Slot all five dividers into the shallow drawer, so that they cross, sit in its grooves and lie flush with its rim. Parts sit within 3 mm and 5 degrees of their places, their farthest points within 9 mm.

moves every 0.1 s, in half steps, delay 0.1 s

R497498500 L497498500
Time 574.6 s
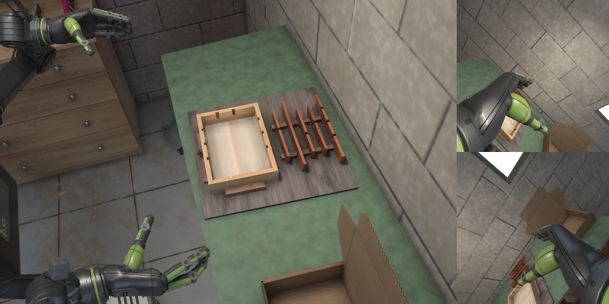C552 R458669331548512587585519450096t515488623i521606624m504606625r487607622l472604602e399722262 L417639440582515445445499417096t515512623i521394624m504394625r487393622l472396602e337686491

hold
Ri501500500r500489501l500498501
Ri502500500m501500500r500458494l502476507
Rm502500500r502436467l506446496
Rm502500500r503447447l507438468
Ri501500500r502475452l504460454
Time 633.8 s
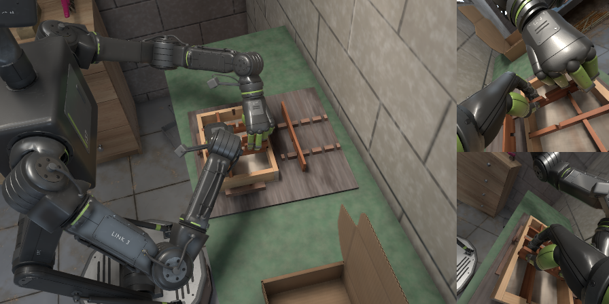C552 R463734432490598516483483597002t516537624i524553625m508553626r490542556l478542551e444715338 L491735437493599491474507596002t516463624i523447625m507446625r490457556l478458551e428702501

R501518499m501486492 L501508501
R504518499 L501508501
R504518499 L500510500
R504518499 L500510500
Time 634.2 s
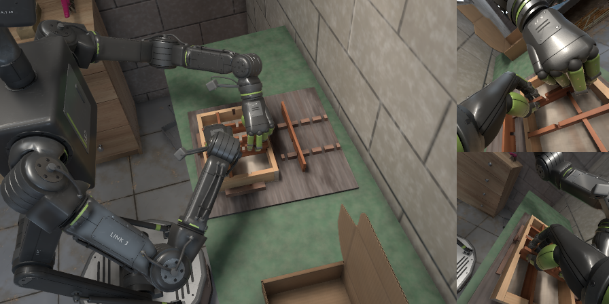C552 R463736432492598517481482597002t514537624i523553625m501553625r490543556l478542551e443716338 L492736437495600491474507596002t516463624i526447625m506445625r490457556l478458551e427701502

R501518499 L497512500
R501520499 L497514500
R501524499 L497516500
R501528499t504527488i498487494 L497520500
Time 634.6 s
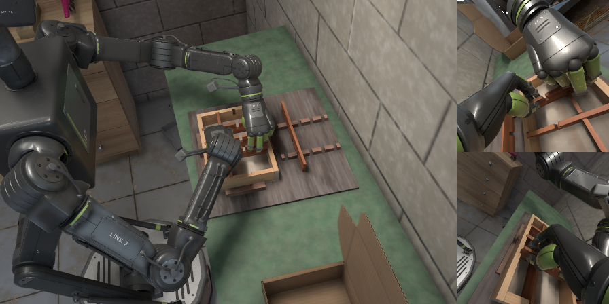C552 R463737432492598517481482597001t514537624i523553625m501553625r490543556l478542551e443716338 L492737437496600491474508596001t516463624i526448625m506446625r490457556l478458551e427702501

R501530499 L497524500
R500530497 L494518500
R499522499 L494514500
R499516499 L494512500
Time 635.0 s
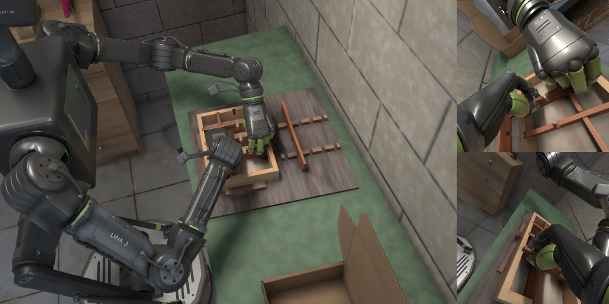C552 R463741432492598516482482597001t514537624i524553625m501553625r490543556l478542551e442717338 L492740437495599491473507596002t516463624i526448625m506446625r490457556l478458551e427703501

R500516497 L494514500
R500518497 L497514500
R500522497 L497516500
R500524497 L497518500
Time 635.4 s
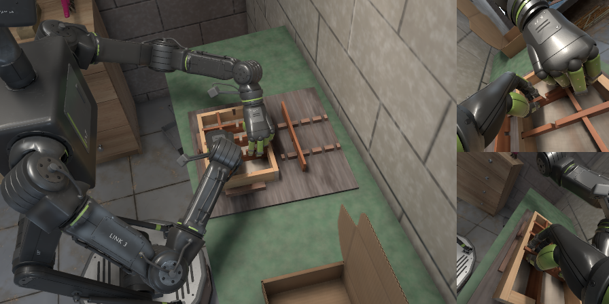C552 R463742432492598517482482597001t514537624i524553625m501553625r490543556l478542551e441717338 L492742437496600491473507596002t516463624i526448625m506446625r490457556l478458551e426704501

R501520499 Lt505472487i494517492
hold
L497516500
Li499516493
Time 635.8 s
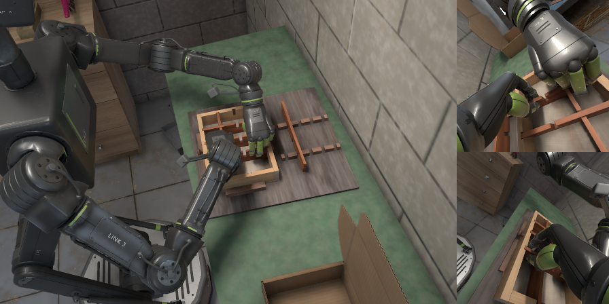C552 R463742432492598517482482597001t514537624i524553625m501553625r490543556l478542551e441718338 L492742437496600491474508596002t515463624i521447625m506446624r490457556l478458551e426704500

Rt503524490i497489495m504487493 Lt506476490i500515493m500508496
R500516497t501510497i499496498m502494497 L499514501t503490497i500506498m500503499
R500510497t500499500i500501500m498500500 L499508501t499501500i498500500m500499500
R499504499t499497500i500502500m495502500 L499504501t499503500i499497500m500497500
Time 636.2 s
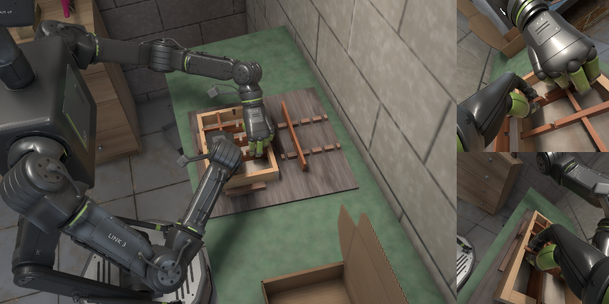C552 R463742432493598517482482597002t515537624i523554625m506554625r490543556l478542551e441718338 L492742437496599491474508596002t515464624i521447625m506446624r490457556l478458551e426704501

R499500499t499495500i500504500m497503500 L499502501t500504500i499496500m500495500
R499494499t500489500i501513500m499512499r500499504l500499503 L497496500t500511499i500488499m500488500r500502504l500501502
R497486500i500513500m503514500 L497486500t501509500i501486500l501503503
R497470500t501494500i500509500m503510500r500498507l501498506 L497470500t501506500i502490500m500493501r500502507l500502505
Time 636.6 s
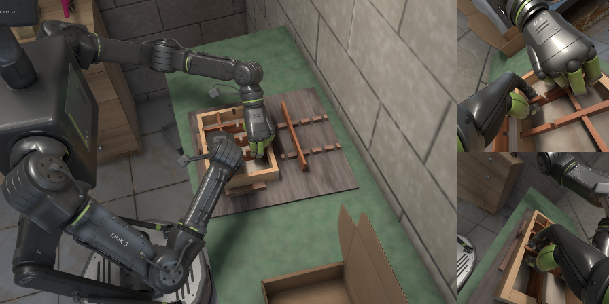C552 R463743432492598516482483597012t514531624i524559625m500558625r490542556l478541551e441717337 L492743437495599491474507596012t514469624i520442625m506440624r490457556l478459552e426704501

R497454500500502500500t501499500i499502500m504503500r500499504 L500454500501496499500t501501501i503496501
R506442486500514500500i500499500m503499500l500500503 L511452503497480497500
R517440471500530500500r500500502l500500502 L525458507495460494500t500499500r500500502l501500502
R526452460500544500500m502500500r500500502 L534474508495450494500r500500502
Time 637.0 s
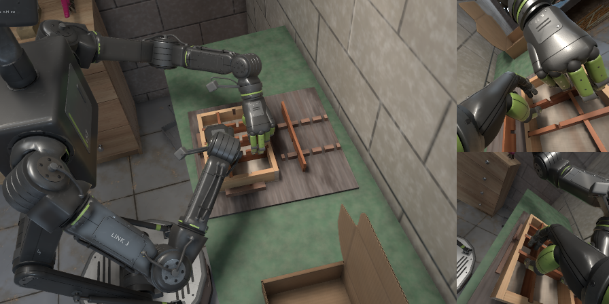C552 R464734431493598516486483598027t515526624i524568625m504568625r490541562l478539557e443715336 L493735437497599491468508594027t515474625i523432626m506433625r490459563l478461557e427702503

R531466454500554503500r500500502l501499502 L536488508493446493500r500500502l500500502
R531474451500556503500r500500502l501500501 L536496508493444493500r500500502l500500502
R533476449501556501500l501500501 L536498508495444491500
R533476449501556501500 L536498508496444490500
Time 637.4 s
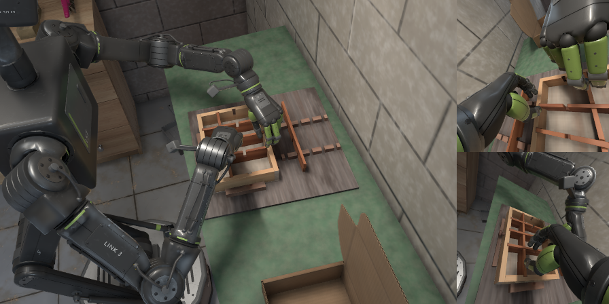C552 R471726422498598518523483596026t515526624i524567625m506568625r490541565l479539559e440713327 L501732439506599486434514574026t515474624i523432626m506433625r490459565l478461559e423704505

R533476449499556501500 L535498509496444490500
R532476452499556501500e488504489 L536496508496444490500
R532476452501558501500e489506497 L535498506498444491500
R532476452501556501500e494506500 L535498506499444490500
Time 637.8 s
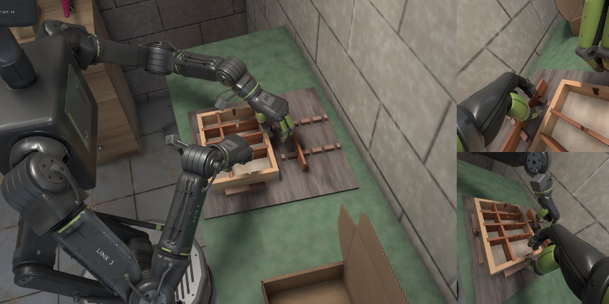C552 R479721410504598518561483577026t515526624i524567625m506568625r490541565l479539559e437713321 L510731441518598488411521541026t515474624i523432626m506433625r490459566l479461560e422708501

R531476451500556503500 L535498506501444489500
R531476451500556503500 L535504506502444490500
R531474454500556500500 L535514506502446490500
R526480463500546500500 L525524504502460493500
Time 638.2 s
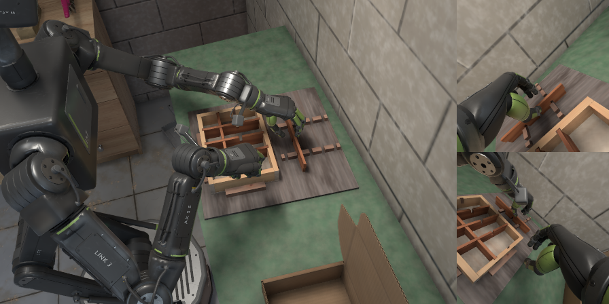C552 R487716399509598516588484545026t515526624i524567625m506568625r490541565l479539559e436714322 L519732443528596497404528502026t515474624i523432626m506433625r490459566l479461560e424713490

R519484473500534500500 L513530502502478496500
R511488485500522500500 L503524503501490499500
R503494495 L500512503500494500500
R500498500497502500500
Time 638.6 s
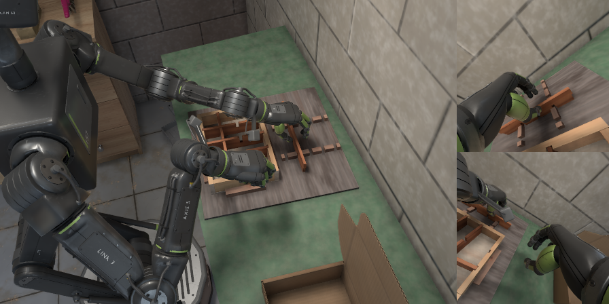C552 R492713393513598514597485519026t515526624i524567625m506568625r490541565l479539559e438714324 L523737444531595504407531483026t515474624i523432626m506433625r490459566l479461560e425716482

R497498500
hold
hold
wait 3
R498498504
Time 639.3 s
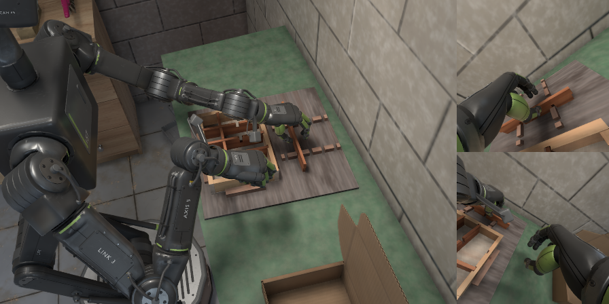C552 R492713392513598513597485518026t515526624i524567625m506568625r490541565l479539559e438714324 L523738444531595504407531481026t515474624i523432626m506433625r490459566l479461560e425716482

hold
hold
hold
L499510501498502507500t500495500i500507500m500505500
L501522501496502514500
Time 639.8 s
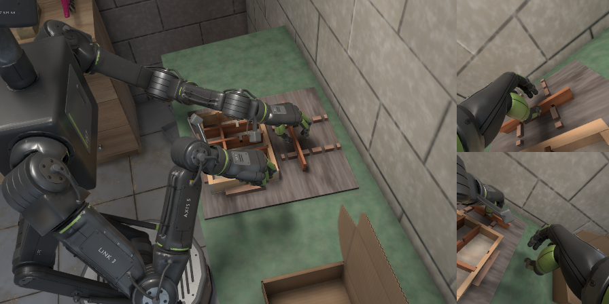C552 R492713393513598513597485518026t515526624i524567625m506568625r490541565l479539559e439714325 L523738444531595504407531481026t515474624i523432626m506433625r490459566l479461560e425716482

L503524503495502518500i500507500m500505500
L501520501496502520500t500496500i500507499m500505500
L501512501496502517500t500496500i500507499m500505500
L500504500498500513500t500496500i500506500m500506500
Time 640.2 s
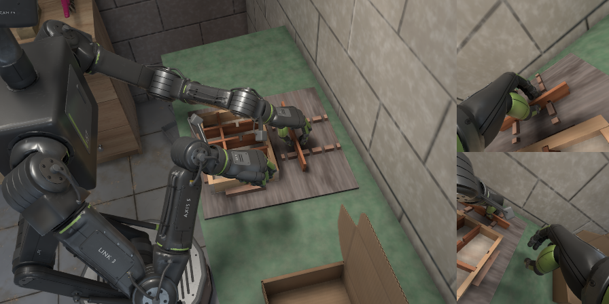C552 R492713393513598513597485518026t515526624i524567625m506568625r490541565l479539559e439714325 L523743444518598501403518482014t515469624i524440626m506439626r490459566l479461560e427714480

Lt500496500i500505500m500506500
Lt500496500m500506500
L497500503t500501500i500500499m500506500
Lt501491497i499505498m500503498r500500499l500500499
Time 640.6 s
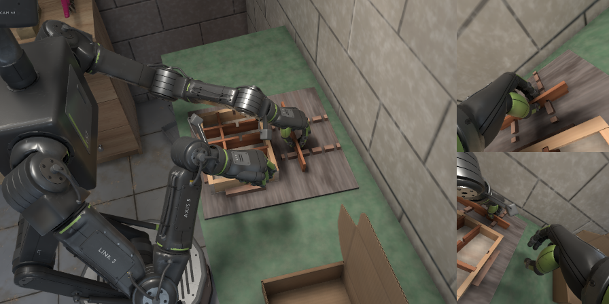C552 R492713393513598513597485518026t515526624i524567625m506568625r490541565l479539559e439714325 L524744443513599500402512482005t515465625i524446626m506445626r490459566l479461560e429712479

Lt502482493i498509496m499506495r500500497l501500497
Lt503474489i497513495m499509493
Lt502476490r500500497
Lm499510495r500500497l501500497
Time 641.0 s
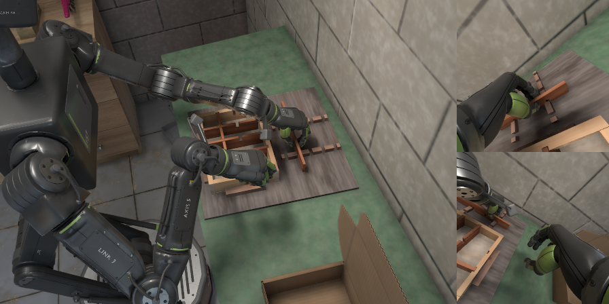C552 R492713393513598513597485518026t515526624i524567625m506568625r490541565l479539559e438714325 L523744444513599500402512482002t515464624i524446625m506446625r490459564l479461557e429712479

L499496501t502478491
L499484501r500500497
L497470503r500500497l500500498
L497452500503500500500
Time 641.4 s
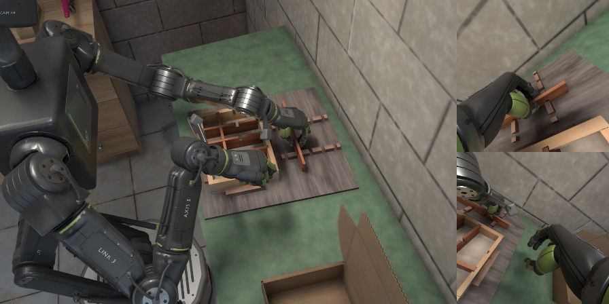C552 R492713393513598513597485518026t515526624i524567625m506568625r490541565l479539559e438714325 L523743444513599500402512482002t515463624i524447625m505446625r491460561l480461554e429712479

L497438500506500500500r499499497l500499498e522472504
L499420499507500502500
L494410500510504502500
L480418496508520500500r500499499l500499499
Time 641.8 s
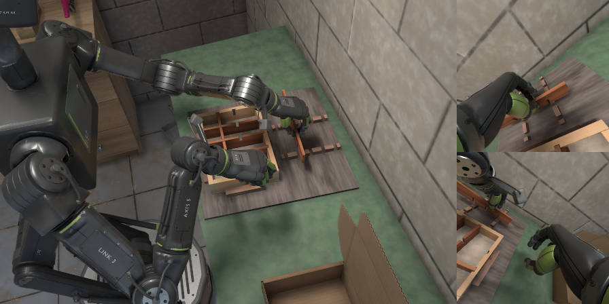C552 R492713393513598513597485518026t515526624i524567625m506568625r490541565l479539559e438714325 L523731444512599503402512482002t515463624i524447625m505446625r490459558l479460552e433707480

L462438496506536500500
L449464500503550500500
L445486501503560500500r500499499l500499499
R497496508 L442498504500562500500
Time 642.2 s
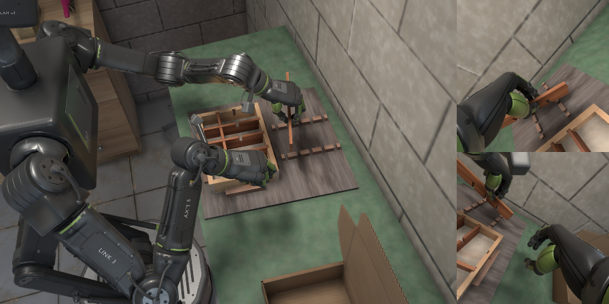C552 R492713393513598513597485518026t515526624i524567625m506568625r490541565l479539559e438714325 L517717443513599505401513507002t515463624i524447625m505446625r490458557l479459551e433704486

R495498512 L442502504499564501500
R496498517 L444502507499564501500
R493498519 L447502510499564501500
R493498522 L450500513499564501500
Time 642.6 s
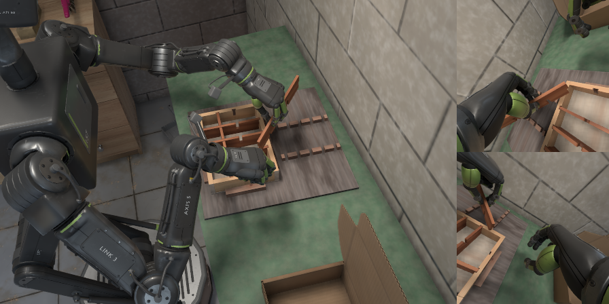C552 R492713395513598513597485518026t515526624i524567625m506568625r490541565l479539559e439714326 L505718443515599500415513551002t515463624i524447625m505446625r490458556l478458551e426706499

R494496524501500499500 L453500513499562501500
R494496527 L457500515499564501500
R493498528 L459500517499564501500
R493498528 L463500519499562501500
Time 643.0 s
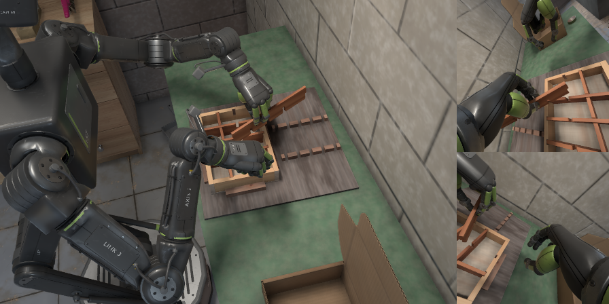C552 R491713400513598514597484518026t515526624i524567625m506568625r490541565l479539559e441715331 L495718446513599493448512585002t515463624i524447625m505446625r490458556l478458551e422704507

R493498528 L468500521499562501500
R493498528 L472500520499564501500
R491498526 L473500518501564501500
R491498526 L476500518501562501500
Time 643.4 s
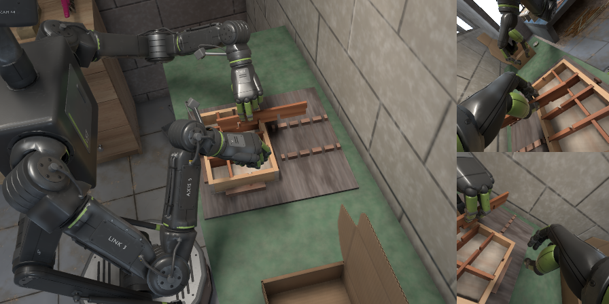C552 R489713406513598514597484518026t515526624i524567625m506568625r490541565l479539559e443716337 L487718450508599488492513599002t515463624i524447625m505446625r490458556l478458551e423701509

R491498526 L479500519501562501500
R493496528 L483500517503564503500e537460481
R494496527 L486500515503562503500e539444487
R494498527500500497500 L491500514503562503500e541434485
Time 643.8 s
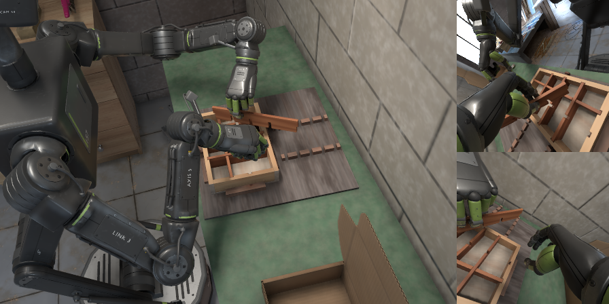C552 R488713412513598514597484518026t515526624i524567625m506568625r490541565l479539559e445716342 L483719454500599487538512592002t515463624i524447625m505446625r490458556l478458551e430695505

R493498525 L494500514504562502500e541434477
R492498524 L495500512504562502500e541436468
R492498521 L495500510503562503500e539440460
R495498518 L497502505503562503500e538434453
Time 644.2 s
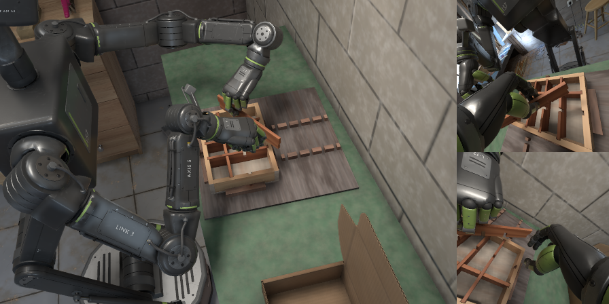C552 R487713418514598514597483518026t515526624i524567625m506568625r490541565l479539559e446716347 L481720457493599491575511565002t515463624i524447625m505446625r490458556l478458551e438681501

R496496514 L500500503504560502500
R497498511 L500500503504550502500
R497498508 L499500501503538500500
R497498505 L499500501503522500500e510468472
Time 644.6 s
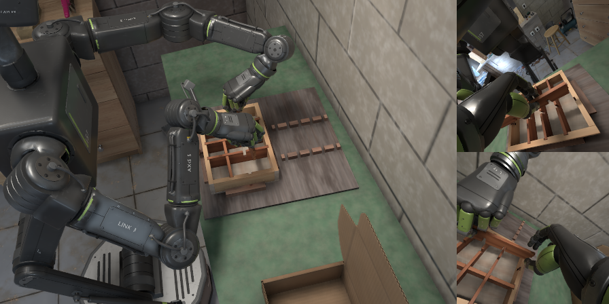C552 R487713422514598514597484518026t515526624i524567625m506568625r490541565l479539559e446716351 L481720458489599497595512527002t515463624i524447625m505446625r490458556l478458551e445668491

R496498504 Li496513495
L497498500
hold
hold
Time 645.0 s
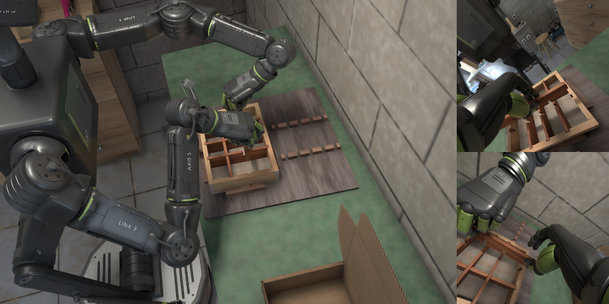C552 R486713423514598514597483518026t515526624i524567625m506568625r490541565l479539559e446716352 L481720458488599499598511518002t514463624i522447626m505446625r490458556l478458551e446663488

hold
hold
hold
L496498498
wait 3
R497512497500498500500t500503500i500496500m500495500 L496496498
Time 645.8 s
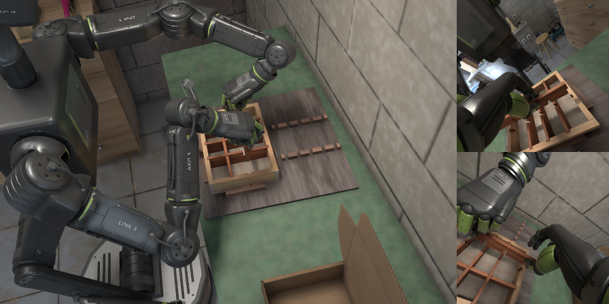C552 R486713423514598514597484518026t515526624i524567625m506568625r490541565l479539559e446716351 L481721458488599499598511518002t514463624i522447626m505446625r490458556l478458551e446663489

R499526496 L495494497501498501500
R499528496i500495500m500495500 L495494494
R499524499t500503500i500495500m500495500 L496496496503498500500
R497516500i500495500m500495500
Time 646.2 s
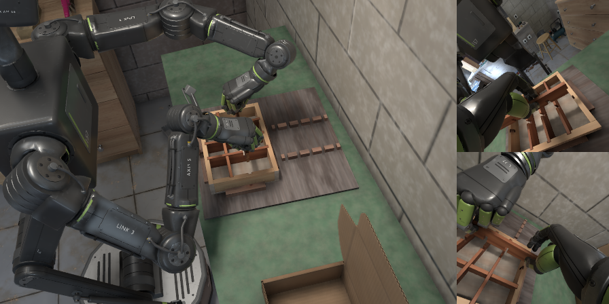C552 R486718422514598514597484519019t515529624i524563625m506562625r490541565l479539559e444718349 L481720457488599500597512519002t514463624i522447626m505446625r490458556l478458551e446663488

R497510500t500503501i500495500m500495500
Rt500503501i500495500m500495500
Rt500504500i500495500m500495500
Rt500506500i500495500m500495500
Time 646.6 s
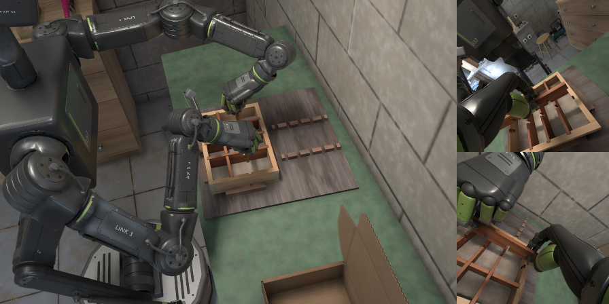C552 R486720422514598514597484519010t515532625i524557625m506556625r490541565l479539559e443719348 L481720457488599501597512520002t514463624i522447626m505446625r490458556l478458551e446663488

Rt500506500i500495500m500495500
Rt500504499i499498499m500498499
Rt501513495i498494497m499495496r500500498l500500499
Rt502522491i497490495m499491494r500500497l500500497
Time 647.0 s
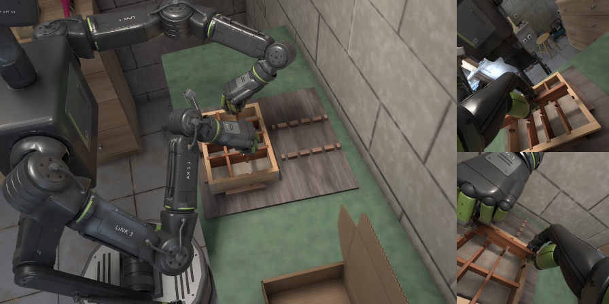C552 R486720422514598514597484519005t515534625i524554626m507553626r490541565l479539559e443719348 L481720457488599501597512520002t514463624i522447626m505446625r490458556l478458551e446663488

Rt502524490i497488495m499489494
Rr500500497
Ri497488495r500500497l501501498
R500500500501500501500l501501498 L497500500
R500510500m498489494r500500497l501501498 L497510500
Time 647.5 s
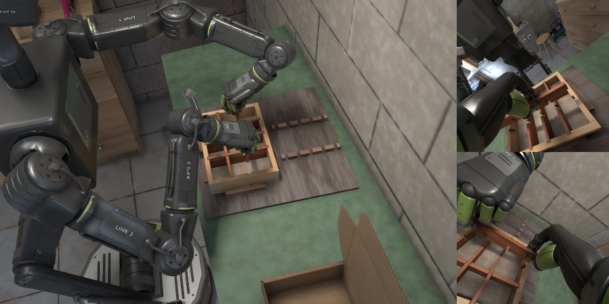C552 R486720422514598514597484519002t515536624i523554625m507553625r490541561l479539556e443719348 L481720457488599501597512520002t514463624i522447626m505446625r490458556l478458551e446663488

R499522501l500500498 L497522500500498503500
R499530501500498500500 L497526500e502510485
R500530500r500501497l500500498 L497528500e502512487
R500528500500498500500 L497526500e502518490
